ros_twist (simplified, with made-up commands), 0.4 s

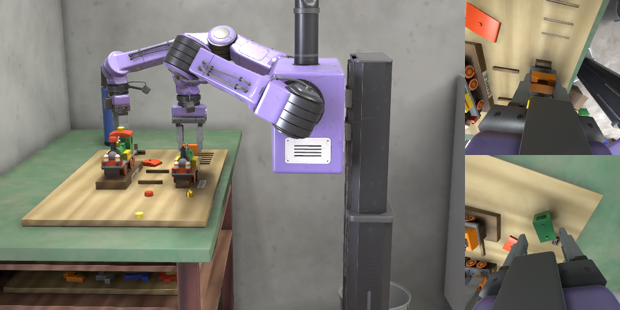R 631 -304 105, -1 0 -100, 48 -88 0, 66. L 384 -160 94, 0 0 -100, -100 -2 0, 45. Base. Camera 53 1684 526, 11 -96 -24, -99 -11 -2

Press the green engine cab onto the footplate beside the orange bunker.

right_twist: {linear: {x: 0.000, y: 0.000, z: 0.000}, angular: {x: -0.01, y: 0.01, z: -1.56}}
right_gripper: {position: 0.066}
left_twist: {linear: {x: 0.000, y: -0.001, z: -0.007}, angular: {x: 0.00, y: 0.00, z: 0.00}}
left_gripper: {position: 0.035}
cmd_vel: {linear: {x: 0.000, y: 0.000}, angular: {z: 0.000}}
